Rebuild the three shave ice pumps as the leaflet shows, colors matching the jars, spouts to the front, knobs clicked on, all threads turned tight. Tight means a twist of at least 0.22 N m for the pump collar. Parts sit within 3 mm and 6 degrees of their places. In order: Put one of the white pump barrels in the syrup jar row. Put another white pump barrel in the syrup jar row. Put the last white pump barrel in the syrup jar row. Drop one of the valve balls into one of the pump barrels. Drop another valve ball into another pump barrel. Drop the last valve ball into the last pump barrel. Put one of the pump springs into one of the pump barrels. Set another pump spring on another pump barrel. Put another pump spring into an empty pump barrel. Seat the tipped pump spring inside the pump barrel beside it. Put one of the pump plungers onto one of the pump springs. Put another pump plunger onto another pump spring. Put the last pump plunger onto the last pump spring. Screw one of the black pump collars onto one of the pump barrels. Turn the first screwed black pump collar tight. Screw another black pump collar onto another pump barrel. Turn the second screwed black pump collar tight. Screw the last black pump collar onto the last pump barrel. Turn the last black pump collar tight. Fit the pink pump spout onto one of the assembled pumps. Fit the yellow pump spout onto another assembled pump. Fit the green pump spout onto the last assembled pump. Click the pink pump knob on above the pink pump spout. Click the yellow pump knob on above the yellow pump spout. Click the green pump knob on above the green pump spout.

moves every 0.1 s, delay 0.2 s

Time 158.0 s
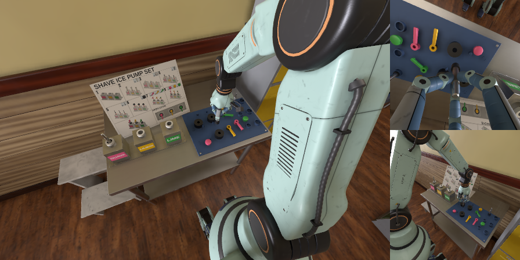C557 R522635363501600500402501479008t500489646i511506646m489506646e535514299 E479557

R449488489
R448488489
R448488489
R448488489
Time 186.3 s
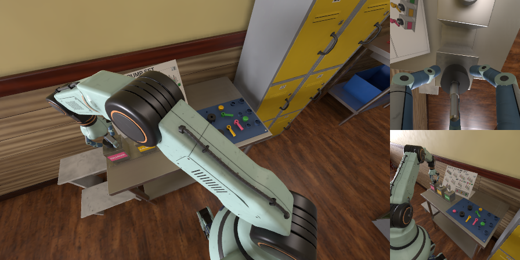C557 R403642331500600500508500400059t500463647i532519646m467519647e477548296 E479557

R500500500500449500500t500506500m504498500
R500500500500468500500t500506500i496498500m504497500
R500500500500489500500t500506499i496498500m504497500
Rt500500499m504497500
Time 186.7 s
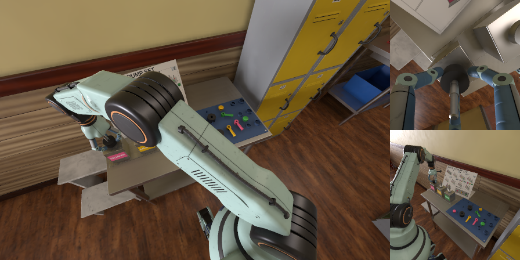C557 R403642331500600500575500434049t500469647i529517646m471517646e477548296 E479557

Ri496498500m500501500
R500500500500504500500t500507498i495497498m506497498
R500500500500523501500t500514496i489493496m513493495
R500500500500544501500t500518494i483490492m519489492
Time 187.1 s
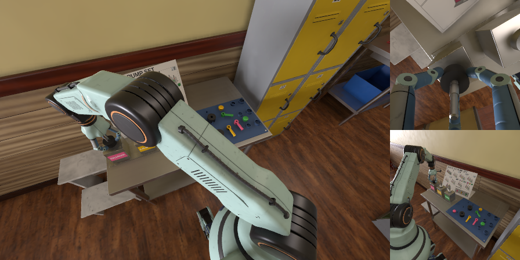C557 R403642331500600500577500436046t500469646i526515647m473516647e477548296 E479557

R500500499500553500500m517488492
R500500499500555500500i483491493
R500500499500555500500t500515495
R500500500499555500500m516488493
